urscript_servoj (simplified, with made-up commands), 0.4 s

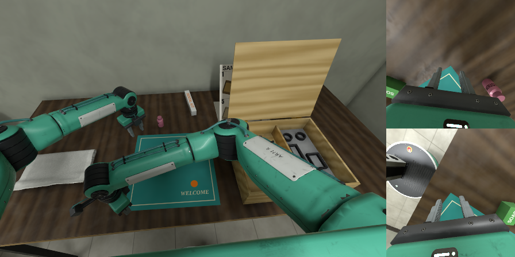R joints 66 -12 -101 88 66 -84 -30, 357 220 43, 0 1 -100, 73 69 1, 44. L joints 70 28 -87 66 76 -77 83, 707 211 40, 1 1 -100, 68 -73 0, 44. Torso joints 699. Base. Head -6 49. Camera 134 -6 687, 65 -7 -75, -10 -100 0
right: servoj([1.1491, -0.2159, -1.7569, 1.5327, 1.1554, -1.4639, -0.5172])
right: rq_move(153)
left: servoj([1.2285, 0.4912, -1.5235, 1.1603, 1.3235, -1.3444, 1.4407])
left: rq_move(153)
set_torso([0.699])
set_base([0.000, 0.000, 0.0000])
set_head([-0.0991, 0.8484])

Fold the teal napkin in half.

right: servoj([1.1065, -0.2268, -1.7929, 1.4715, 1.1238, -1.4216, -0.5352])
left: servoj([1.1916, 0.4692, -1.5350, 1.1056, 1.3109, -1.2936, 1.4231])
set_base([0.000, 0.000, -0.0003])
